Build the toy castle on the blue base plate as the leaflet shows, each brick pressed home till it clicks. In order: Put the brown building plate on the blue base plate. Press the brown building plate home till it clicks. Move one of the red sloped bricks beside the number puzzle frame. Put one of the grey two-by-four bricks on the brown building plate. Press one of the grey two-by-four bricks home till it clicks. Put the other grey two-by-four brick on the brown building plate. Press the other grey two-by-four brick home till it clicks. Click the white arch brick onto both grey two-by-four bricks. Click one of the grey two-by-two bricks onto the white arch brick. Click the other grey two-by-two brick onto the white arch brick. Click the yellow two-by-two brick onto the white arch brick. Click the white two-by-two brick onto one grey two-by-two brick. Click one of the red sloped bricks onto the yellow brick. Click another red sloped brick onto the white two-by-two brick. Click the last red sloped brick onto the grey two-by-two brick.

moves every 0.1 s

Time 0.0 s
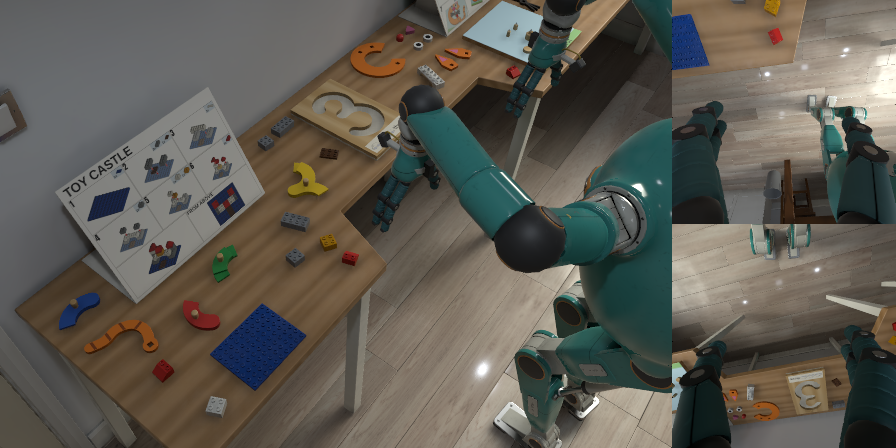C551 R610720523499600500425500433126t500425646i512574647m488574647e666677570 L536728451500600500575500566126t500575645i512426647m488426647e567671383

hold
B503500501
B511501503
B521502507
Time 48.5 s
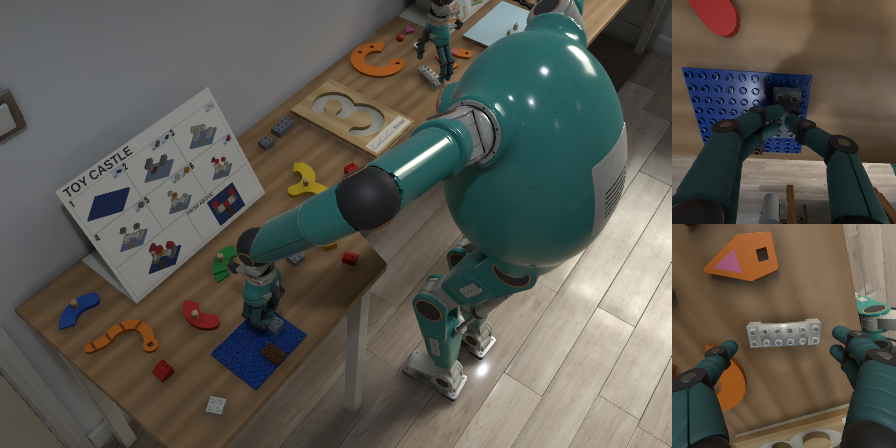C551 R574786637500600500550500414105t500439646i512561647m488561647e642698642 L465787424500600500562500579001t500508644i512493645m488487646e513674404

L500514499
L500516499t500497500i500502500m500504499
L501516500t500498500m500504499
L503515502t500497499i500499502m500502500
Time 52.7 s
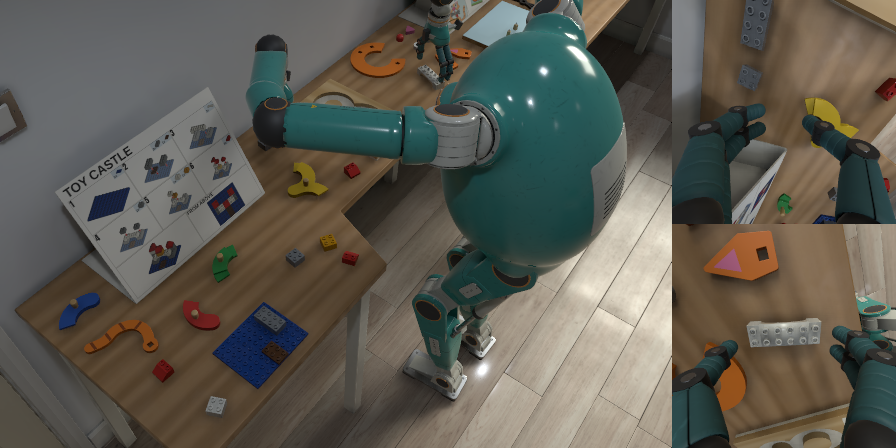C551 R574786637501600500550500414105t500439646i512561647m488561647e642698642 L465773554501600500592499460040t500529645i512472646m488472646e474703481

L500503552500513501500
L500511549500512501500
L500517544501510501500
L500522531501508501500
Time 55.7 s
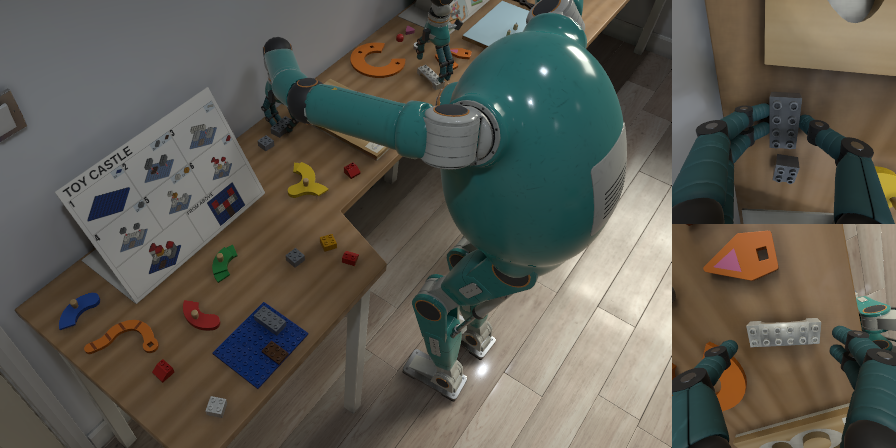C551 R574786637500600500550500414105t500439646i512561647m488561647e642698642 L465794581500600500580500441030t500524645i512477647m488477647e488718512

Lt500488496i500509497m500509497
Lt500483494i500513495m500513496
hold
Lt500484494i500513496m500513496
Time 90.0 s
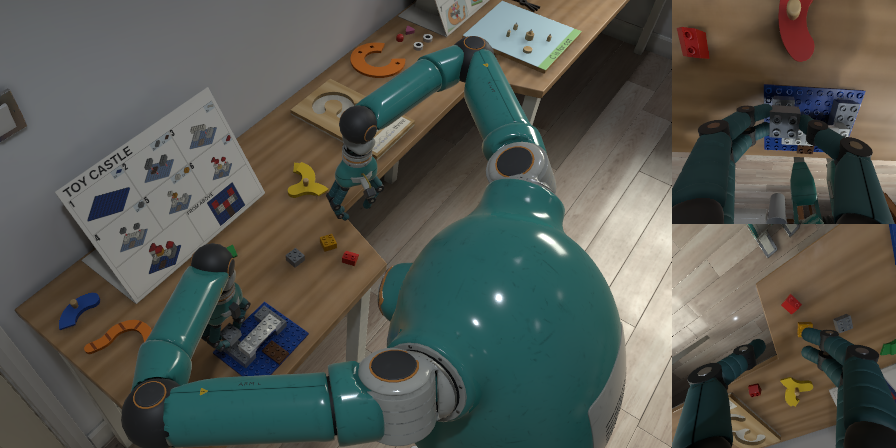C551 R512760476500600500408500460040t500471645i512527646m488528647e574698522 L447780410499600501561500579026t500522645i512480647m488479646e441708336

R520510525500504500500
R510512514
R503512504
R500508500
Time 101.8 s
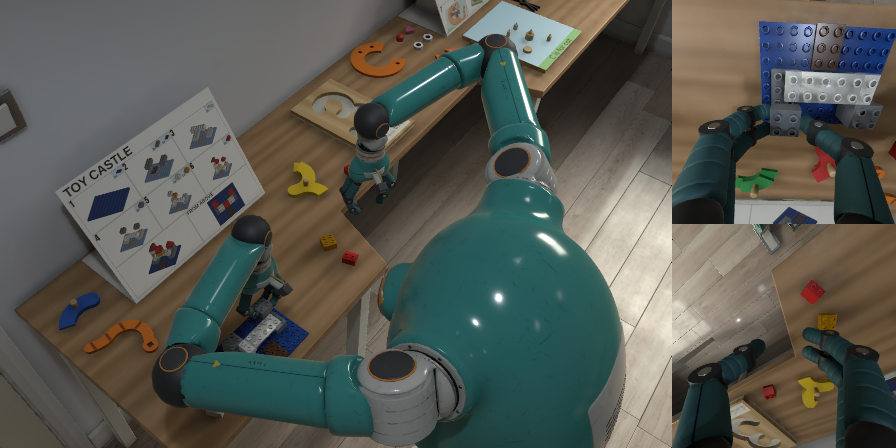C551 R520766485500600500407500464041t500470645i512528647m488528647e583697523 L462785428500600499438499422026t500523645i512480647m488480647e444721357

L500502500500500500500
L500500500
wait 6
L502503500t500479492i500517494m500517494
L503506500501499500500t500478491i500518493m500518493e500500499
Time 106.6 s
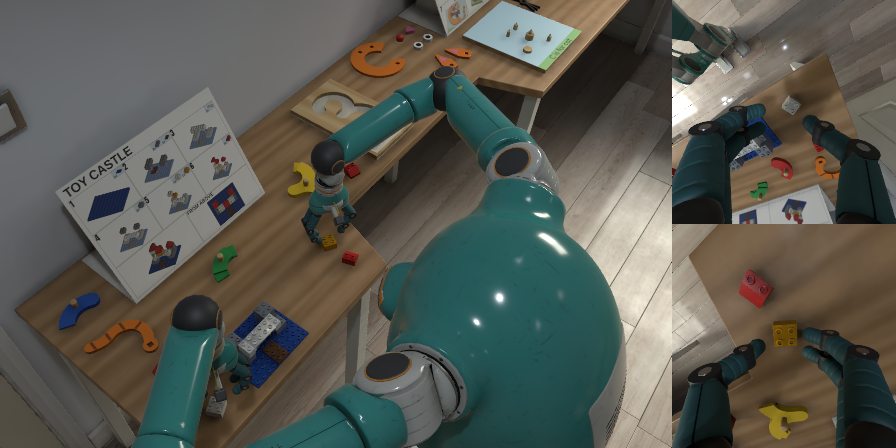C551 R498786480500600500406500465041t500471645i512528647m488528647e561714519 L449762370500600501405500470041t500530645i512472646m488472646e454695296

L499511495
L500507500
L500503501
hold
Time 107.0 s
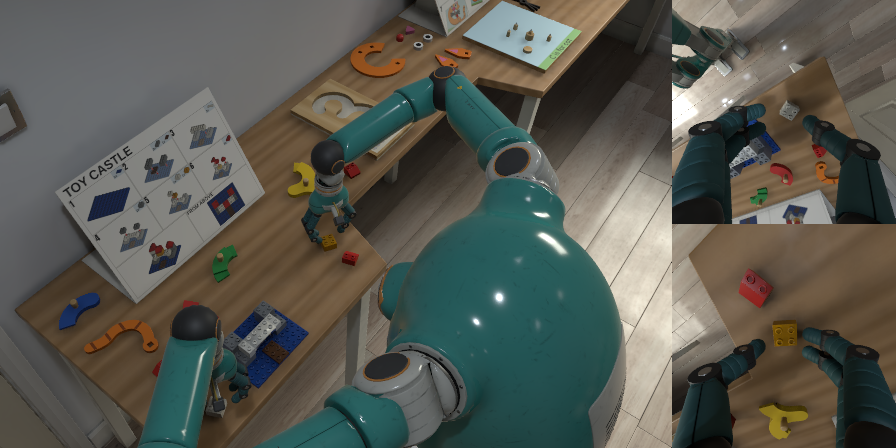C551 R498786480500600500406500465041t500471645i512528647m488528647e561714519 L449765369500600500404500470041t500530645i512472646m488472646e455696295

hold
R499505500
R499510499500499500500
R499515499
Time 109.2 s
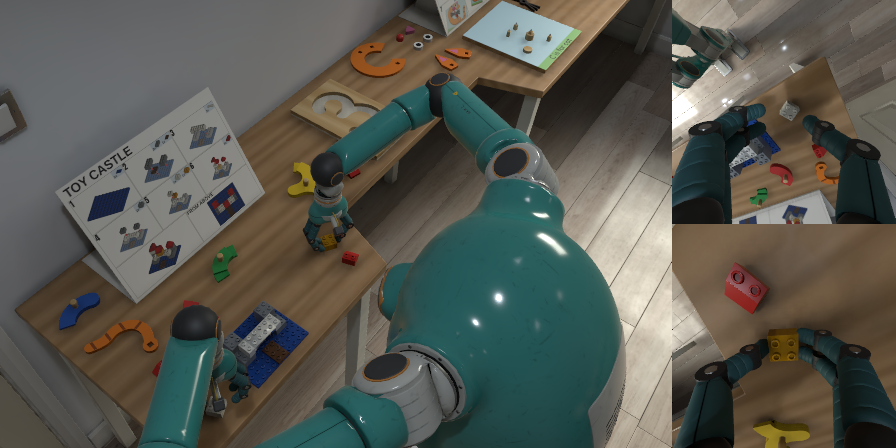C551 R498794480500600500407500464026t500478645i512521646m488521646e560718518 L449766369500600500405500470041t500530645i512472646m488472646e455696295

hold
R500491500500501500500i500487496
R499480499500503500500
R495467492500507500500
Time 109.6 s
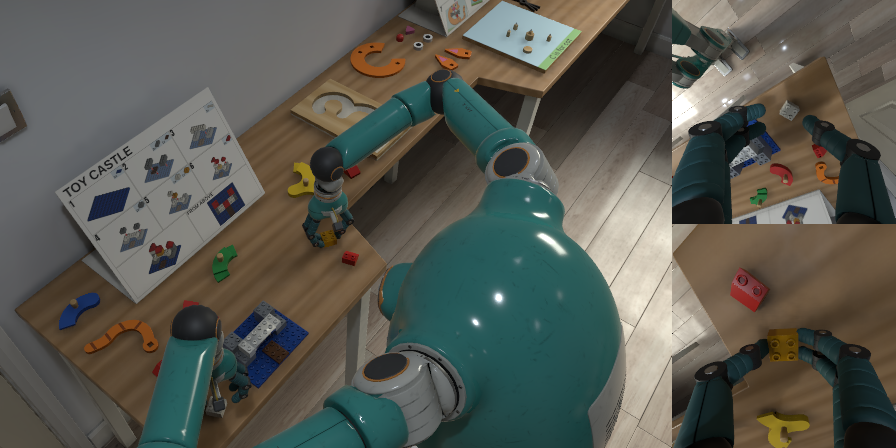C551 R497788479500600500406500467026t500477645i512521646m488521646e560716518 L449765369500600500405500470041t500530645i512472646m488472646e455696295

R491460484500512500500
R485465472500516500500
R480475463500519499500
R477485457500519499500
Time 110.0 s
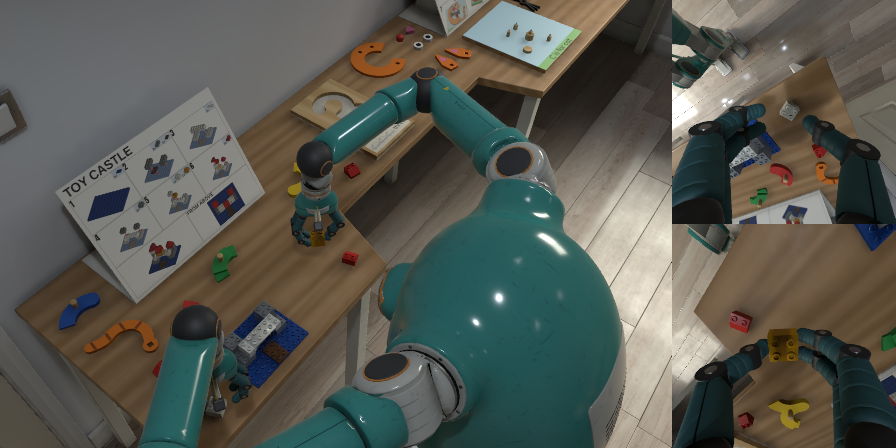C551 R490775466500600500400500491026t500477645i512521646m488521646e550713515 L449766369500600500405500470041t500530645i512472646m488472646e455696295

R477494457500519500500e460503478
R478498458500519500500
R478499458500519500500
R478500458499519501500
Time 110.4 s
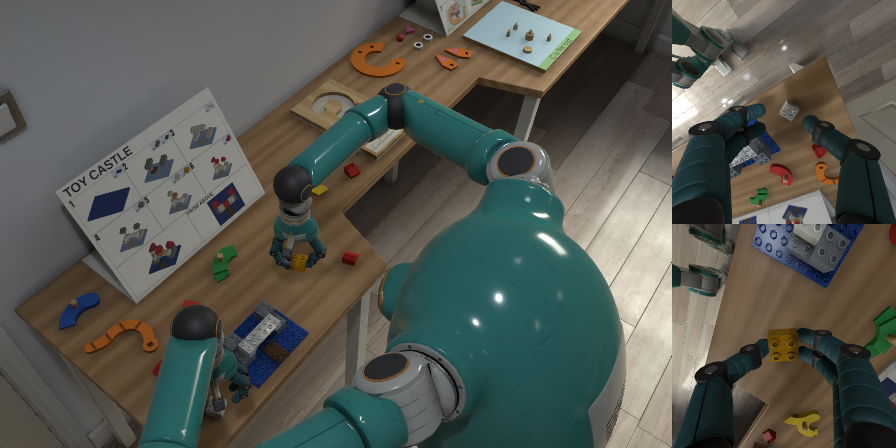C551 R481774448500600499402500519026t500477645i512521646m488521646e533715504 L449766369500600500405500470041t500530645i512472646m488472646e455696295

R478501458499519501500
R477500457500519501500
R476500455500519500500
R477501455500518500500e471501460
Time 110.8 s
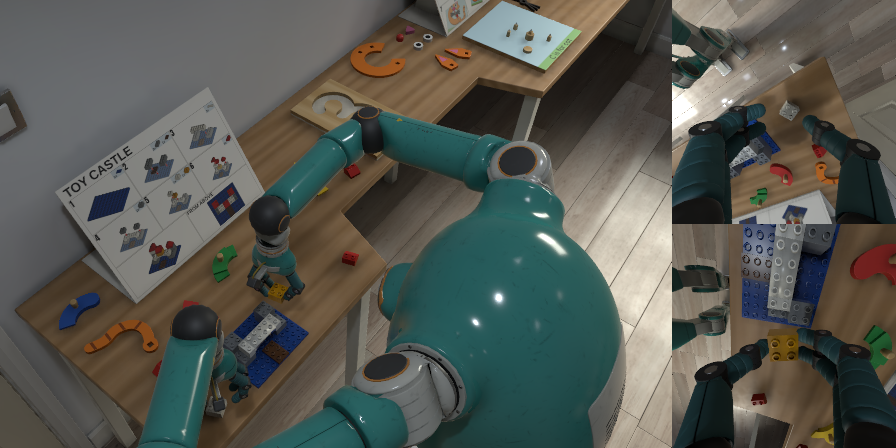C551 R470774429500600499411500546026t500477645i512521646m488521646e519718489 L449766369500600500405500470041t500530645i512472646m488472646e455696295

R477503456500517501500e475500460
R481507463500513501500
R486510472500509501500
R492512485500505501500
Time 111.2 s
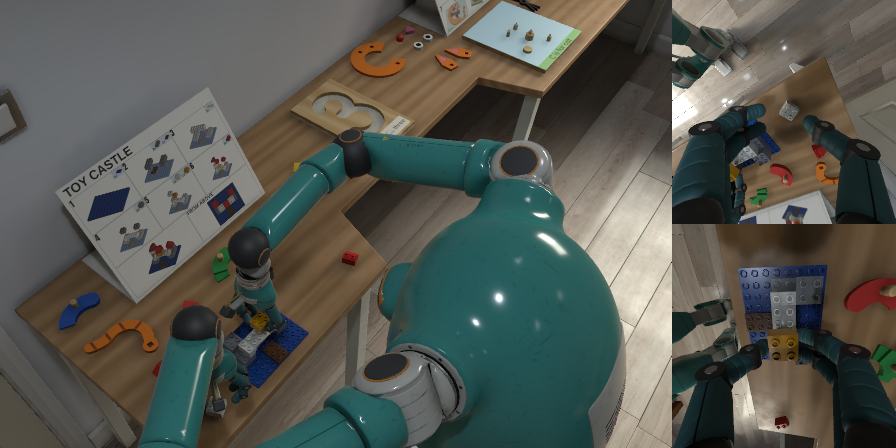C551 R463777414499600500421499561026t500477645i512521646m488521646e511719474 L449766369500600500405500470041t500530645i512472646m488472646e455696295

R497512495
R500508500
hold
hold
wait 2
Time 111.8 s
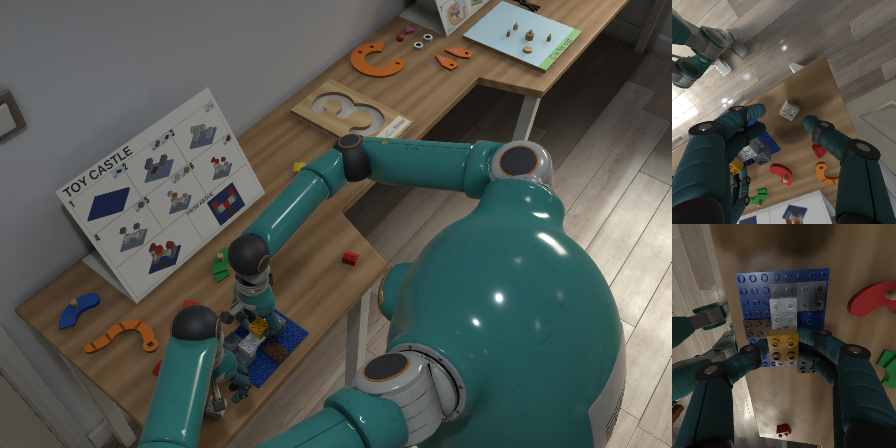C551 R463780414498600499421499562026t500477645i512521646m488521646e510720473 L449766369500600500405500470041t500530645i512472646m488472646e455696295

hold
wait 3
R499503501t500521492i500483494m500483494
R499505501500501500500t500522491i500482494m500482494
R499505500
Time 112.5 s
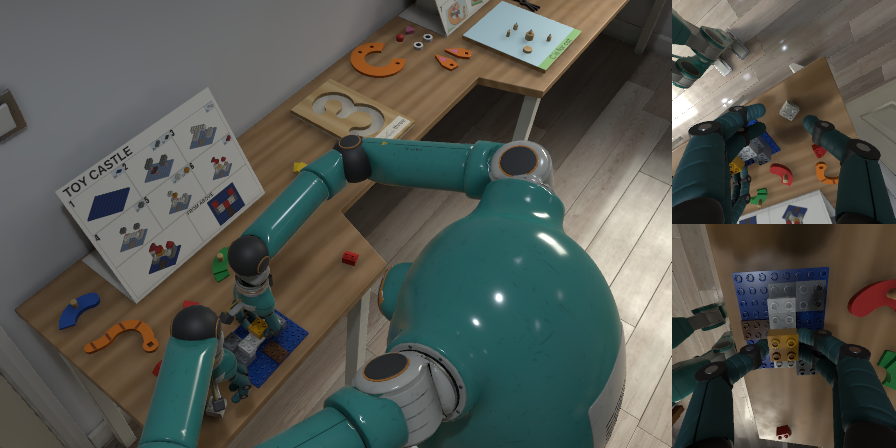C551 R462781414498600499422499562026t500478645i512521646m488520646e511721473 L449766369500600500405500470041t500530645i512472646m488472646e455696295

R500503500t500522491
R500502500
R500503500
R500505500
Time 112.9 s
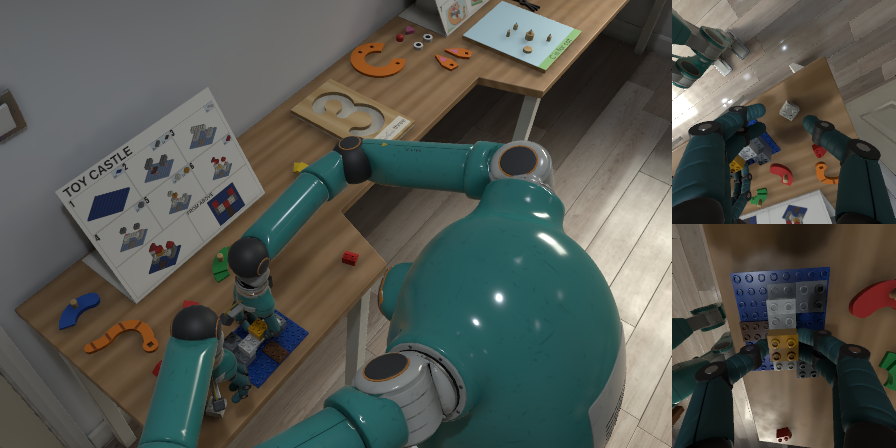C551 R462782414498600499422499562026t500478645i512521646m488520646e511722472 L449765369500600500405500470041t500530645i512472646m488472646e455696295

R500507500
R500510500
R500512500
R500510500
hold
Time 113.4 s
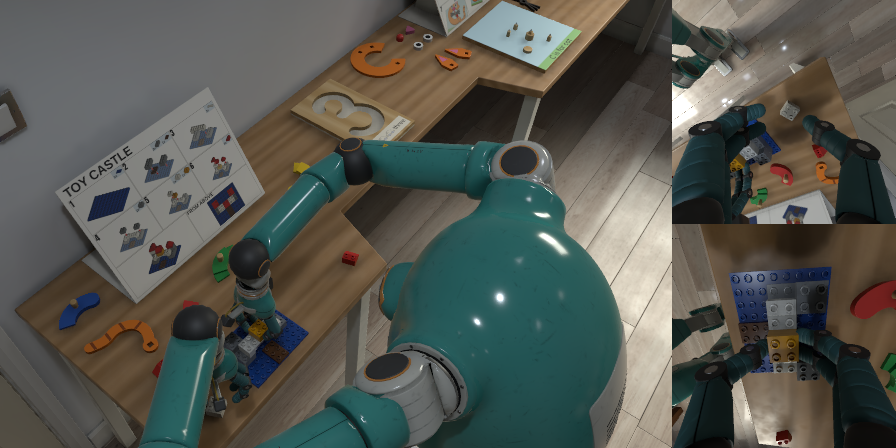C551 R462783414498600499422499562025t500478644i512520646m488520646e511722472 L449766369500600500405500470041t500530645i512472646m488472646e455696295

hold
hold
hold
R500505500 L497503502500511500500
R500501500t500517494i500486496m500486496 L495507504500523500500
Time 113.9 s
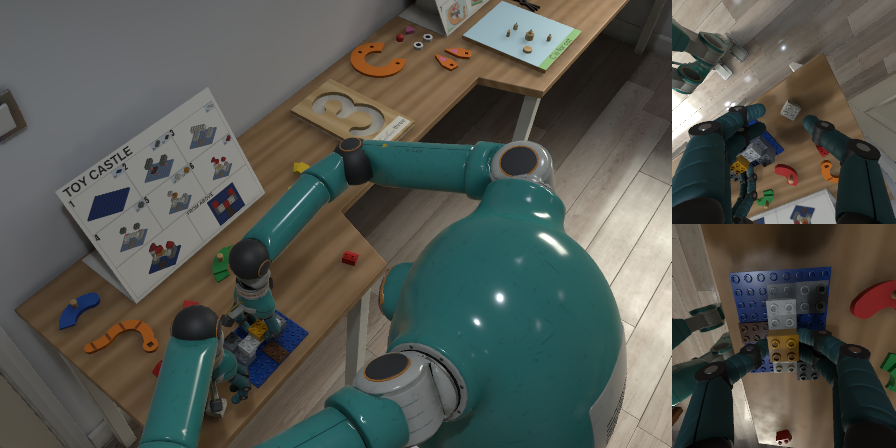C551 R462783414498600499422499562026t500478645i512521646m488521646e511722472 L448767369500600500402500481041t500530645i512472646m488472646e454697296

R500500500t500506498i500495499m500495499 L495510505500529500500
Rt500499500i500501500m500501500 L496509505500531500500
R500500500t500498500i500502500m500502500 L497508505500531501500e496503506
R500499500t500497500i500503500m500503500 L497508504500532501500
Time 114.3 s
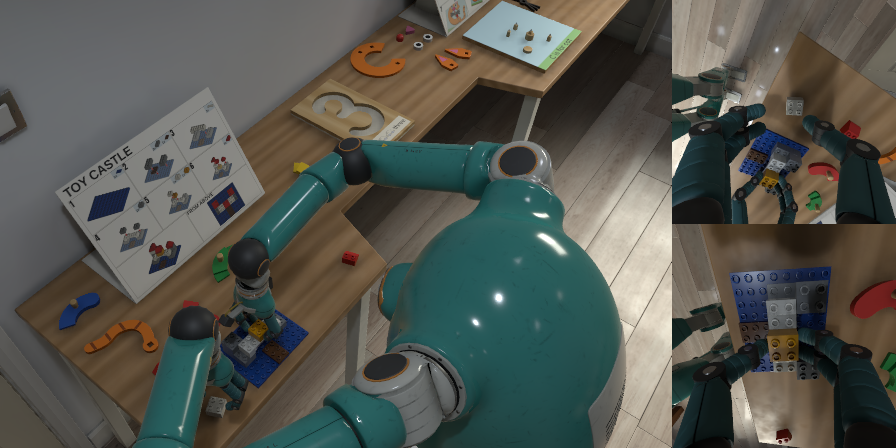C551 R462783414498600499422499562030t500475645i512523647m488523647e511722472 L447771372500600500404500527041t500530645i512472646m488472646e453699298

R500497500t500496500i500504500m500504500 L497508505501532500500
R500493500t500495500i500506500m500506500 L497509504500532500500
R501485500500499500500t500497500i500504500m500504500 L497509504500532500500
R502478504500498500500 L497508504500532500500
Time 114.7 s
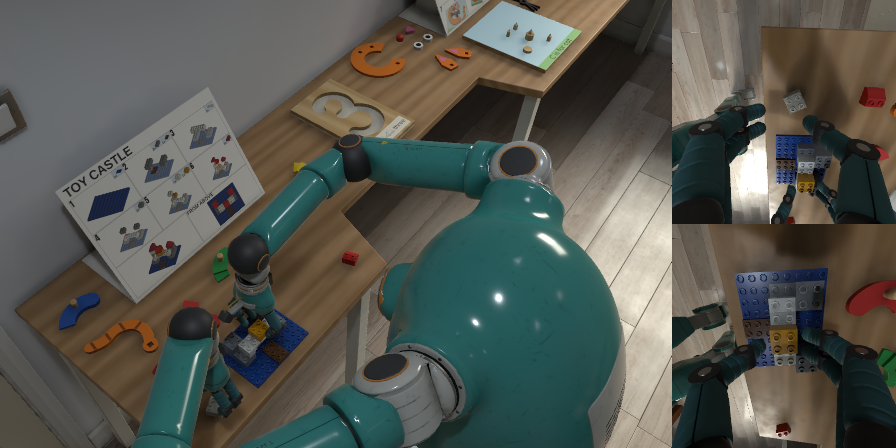C551 R463778414498600499421499561040t500471645i512528647m488528647e510721473 L445774373500600500427500568041t500530645i512472646m488472646e451702300

R507477518500495500500i500501500m500501500e506485520 L497508504500531500500
R513480534500492500500e514486534 L497508504500531500500
R518486545500489499500e522491541 L497509505501532500500
R520494548499488499500e527495541 L497509504501532501500
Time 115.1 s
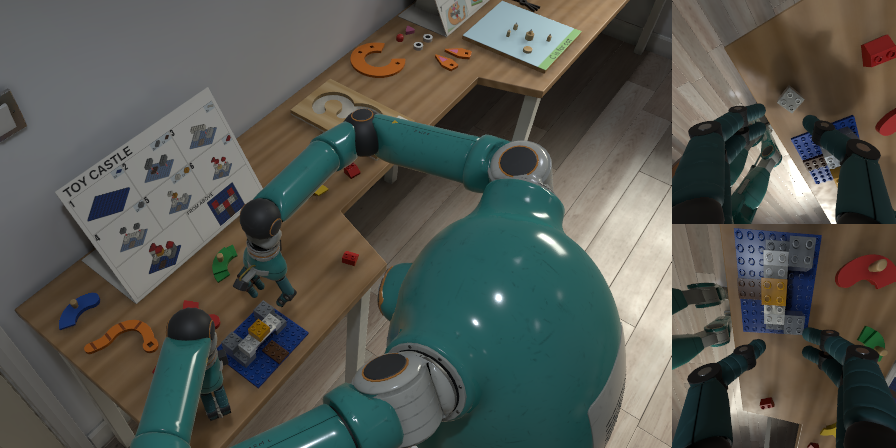C551 R469770430498600499414499551040t500471645i512528647m488528647e516716485 L444778375500600500466500594041t500530645i512472646m488472646e450704302

R520498549500487499500 L497509503500532501500
R520500549500486499500 L498510504500532500500
R520501550500486499500 L498512504500531500500
R520501551500486500500 L497513503500527500500
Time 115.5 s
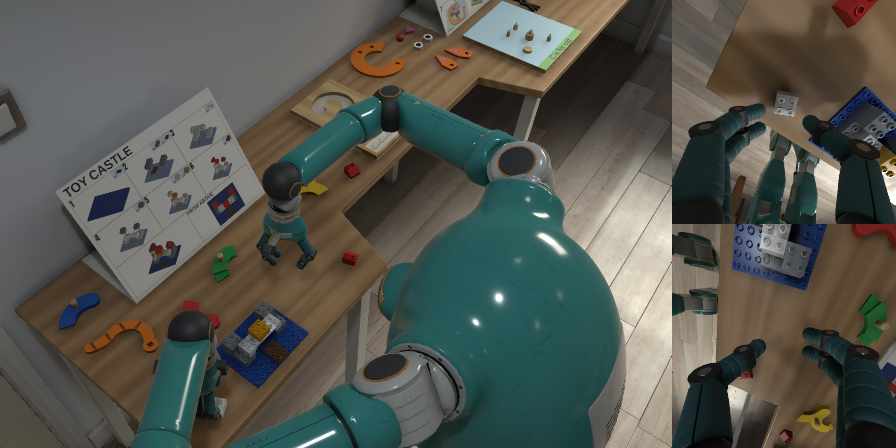C551 R477770451499600499405499532040t500471645i512528647m488528647e530714502 L443782377500600500512500599041t500530645i512472646m488472646e449707304

R520500549500485500500 L499512502500516500500
R520500550500485499500 L500511500500506500500
R520500550500484499500 L500507499
R520500550501484500500 L500503500
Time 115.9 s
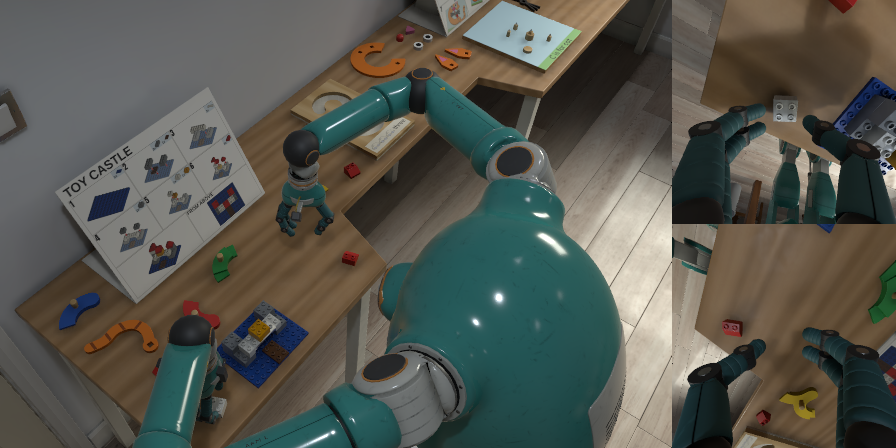C551 R486770473499600498400499509040t500471645i512528647m488528647e547712513 L443786377500600500521500598041t500530645i512472646m488472646e449709305

R520500550501484500500e538488518 Le499496501
R519501549500484500500e536488514
R520501550500485500500e534490511
R520500550500485500500e534491509
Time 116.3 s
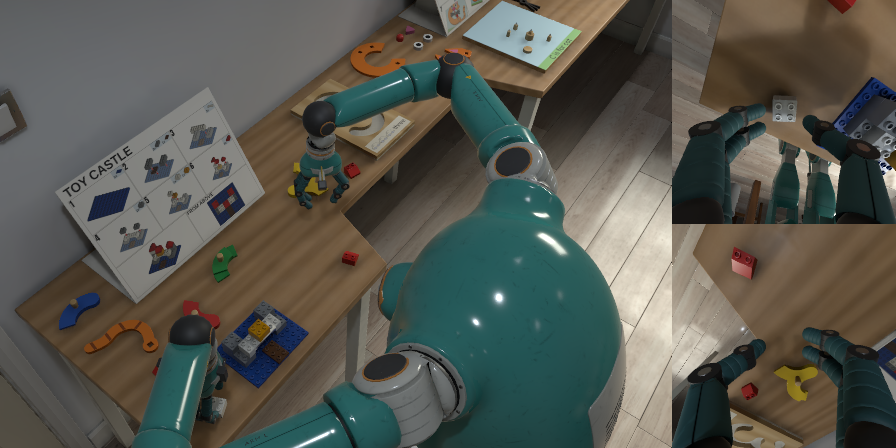C551 R495770494499600499401499486040t500471645i512528647m488528647e563707520 L443786377500600500521500598041t500530645i512472646m488472646e449708305

R520501549501484499500e531491507
R519500550501484500500
R520501550500485500500
R520500550500486500500
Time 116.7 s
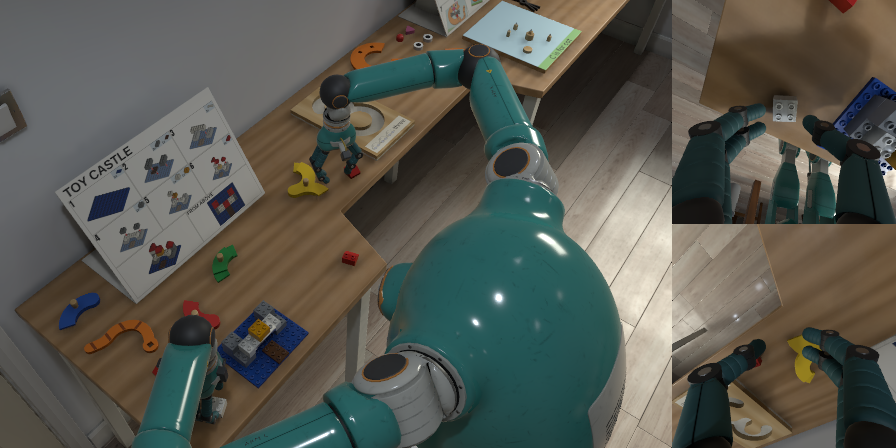C551 R503770516500600499407499464040t500471645i512528647m488528647e576704522 L443786377500600500521500598041t500530645i512472646m488472646e449708305

R520502549501487500500
R520505548501487500500
R519513545501487500500
R516520540500489500500
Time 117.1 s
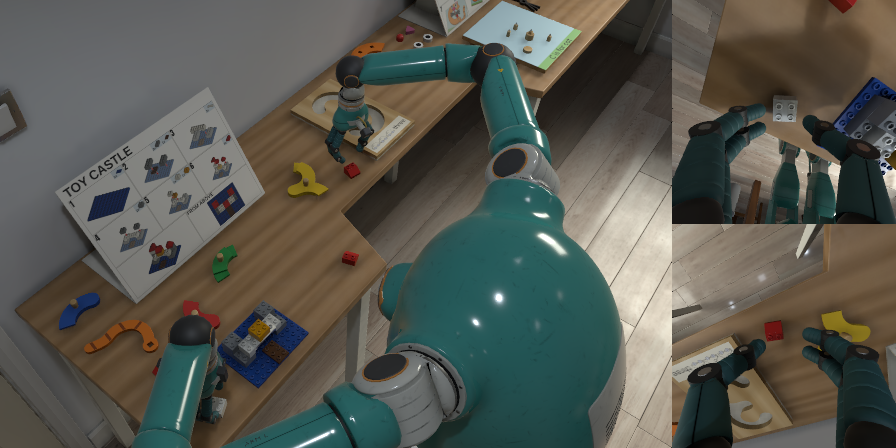C551 R512774536500600500415500447040t500471645i512528647m488528647e584703523 L443786377500600500521500598041t500530645i512472646m488472646e449708305

R511526527500492500500
R505527514501494500500
R502523505501496500500e497506500
R500515501
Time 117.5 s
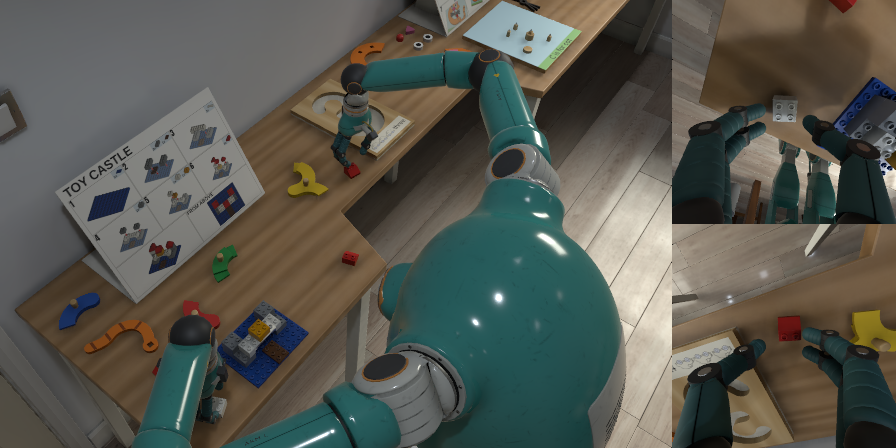C551 R514784541500600499419500441040t500471645i512528647m488528647e584707523 L443786377500600500521500598041t500530645i512472646m488472646e449708305

R500507500
hold
hold
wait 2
L500505500
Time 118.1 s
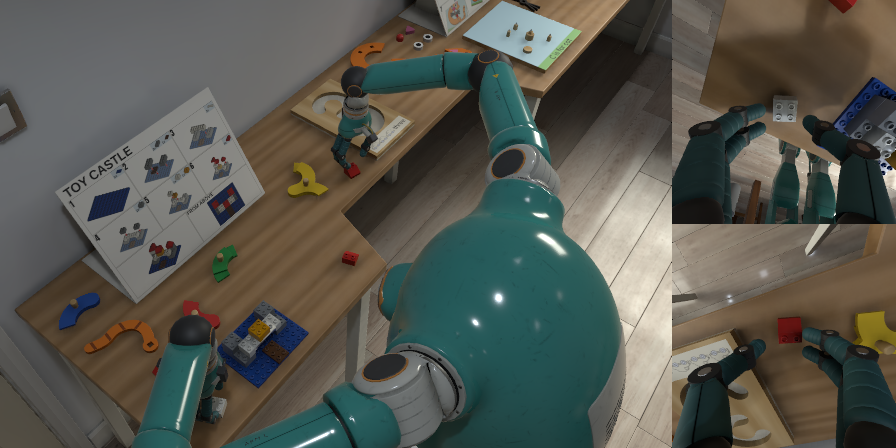C551 R514786541500600500419500441040t500471645i512528647m488528647e583707523 L443786377500600500521500598041t500530645i512472646m488472646e449708305

L500510501
L500515501
L500516501
L500514500
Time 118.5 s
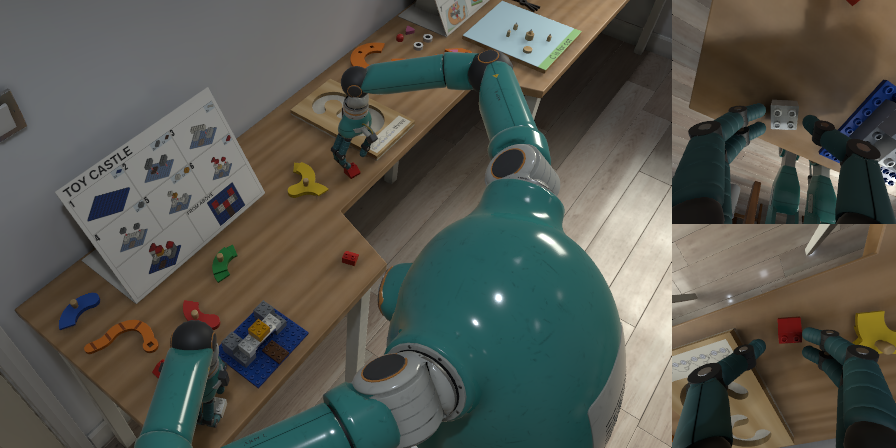C551 R514786541500600500419500441040t500471645i512528647m488528647e583707523 L443792377500600500521500598041t500530645i512472646m488472646e448711306

L500510500
L500505500
hold
L501500500
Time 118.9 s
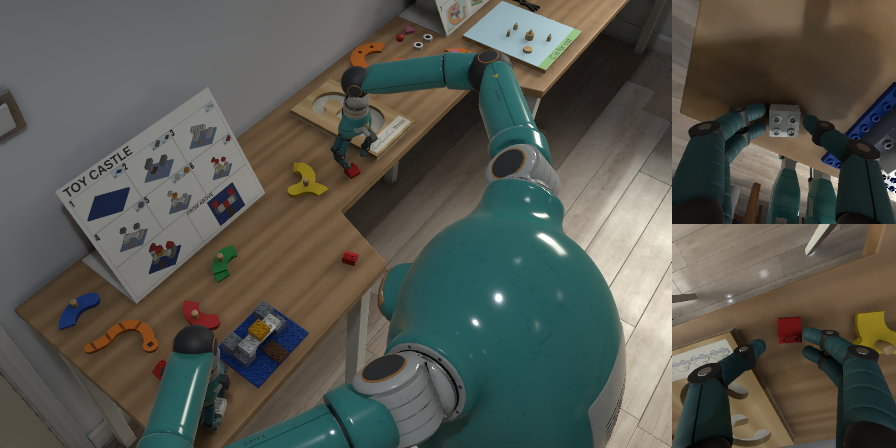C551 R514786541500600500419500441040t500471645i512528647m488528647e583707523 L443794377500600500521500598041t500530645i512472646m488472646e448713307

Lt500496500i500505500m500505500
hold
Lt500496500
Lt500496500i500505500m500504500
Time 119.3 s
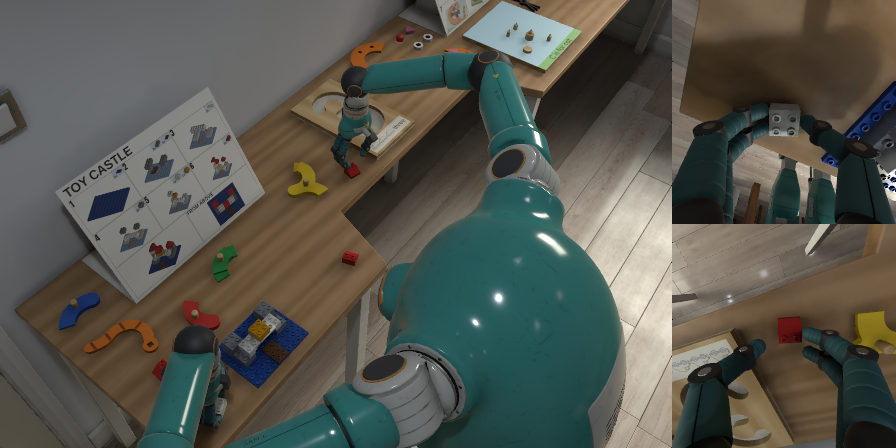C551 R514786541500600500419500441040t500471645i512528647m488528647e583707523 L443794377500600500521500598032t500526645i512476646m488476646e448713307

Lt500496500i500505500m500504500
Lt500496500i500505500m500504500
Lt500499500i500501500m500501500
Lt500493498i500505498m500505498
Lt500487496i500510497m500509497
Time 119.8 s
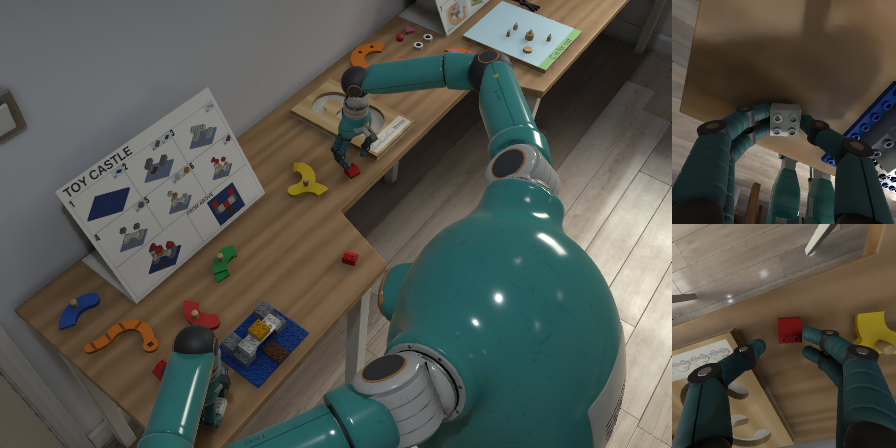C551 R514786541500600500419500441040t500471645i512528647m488528647e583707523 L443794377500600500521500598028t500524645i512479647m488479646e448713307

Lt500482494i500513496m500513496
Lt500483494m500512496
Lt500483494i500514496m500513496
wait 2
L500493500i500514495
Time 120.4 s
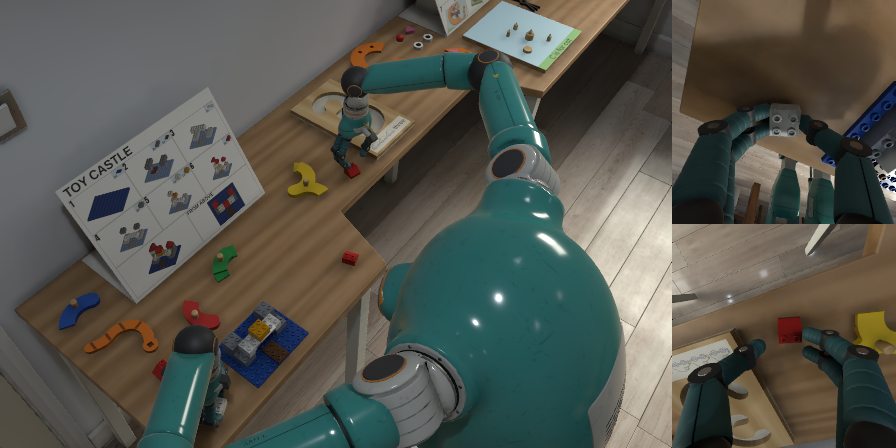C551 R514786541500600500419500441040t500471645i512528647m488528647e583707523 L443794377500600500521500598026t500522645i512479647m488479646e448713307

L500485500
L500473503500504500500
L501465508500509500500
L503463519500513500500
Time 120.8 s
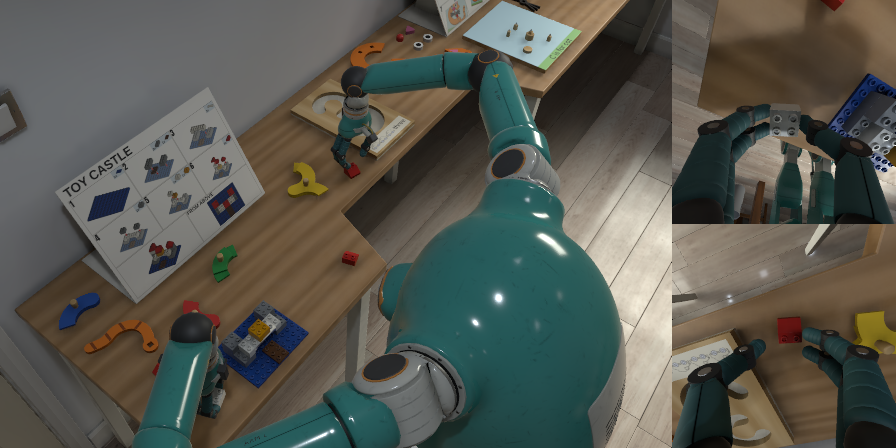C551 R514785541500600500419500441040t500471645i512528647m488528647e583707523 L443784379500600500527500596026t500523645i512479647m488479646e448708306

L506468531500516500500
L508480540500517500500
L508491545500516500500
L508499544500514501500e490507544
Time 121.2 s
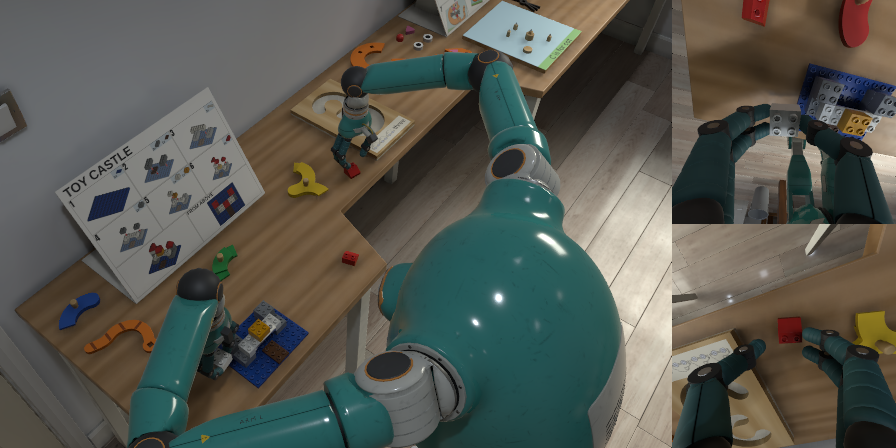C551 R514786541500600500419500441040t500471645i512528647m488528647e583707523 L446775395500600500549500587026t500523645i512479647m488479646e443709320

L508503541500513501500
L506508531501509500500
L504512520501506500500
L502512509
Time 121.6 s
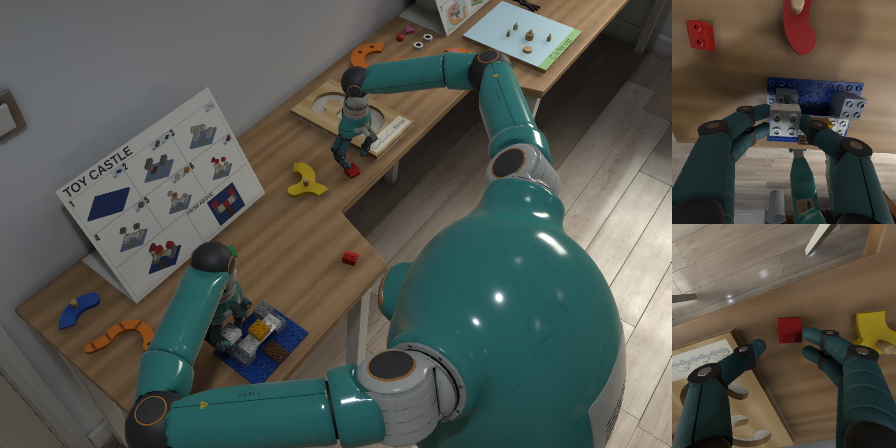C551 R514786541500600500419500441040t500471645i512528647m488528647e583707523 L449778409500600500561500579026t500523645i512479647m488479646e441712334

L500510502
L500506500
hold
hold
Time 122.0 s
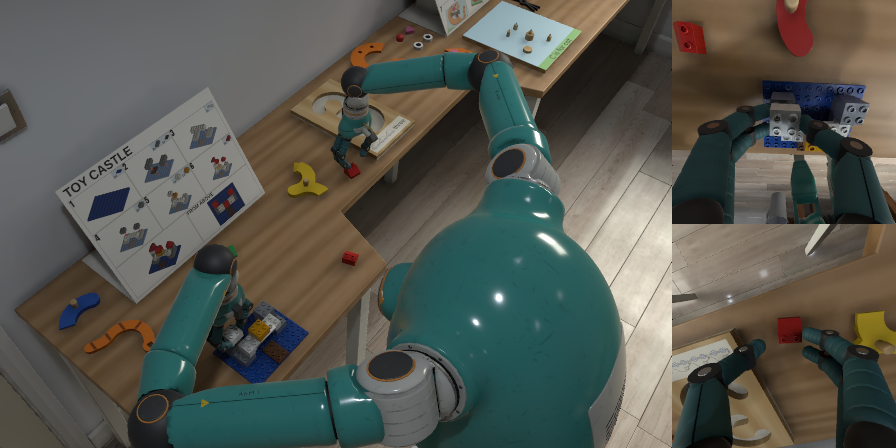C551 R514786541500600500419500441040t500471645i512528647m488528647e583707523 L449780409500600501562500579026t500523645i512479647m488479646e442714335

hold
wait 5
L499503499t500478491i500517494m500516495
L499505498500499500500t500477490i500518493m500517494
L499505499i500519493m500518494
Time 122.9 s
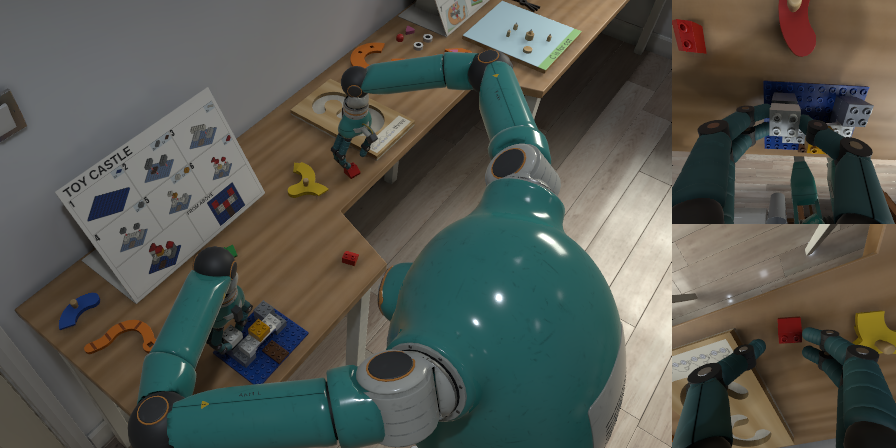C551 R514786541500600500419500441040t500471645i512528647m488528647e583707523 L448781409499600501561500579026t500522645i512479646m488479646e442714335

L500503500
L500503500
L500504500
L500505500
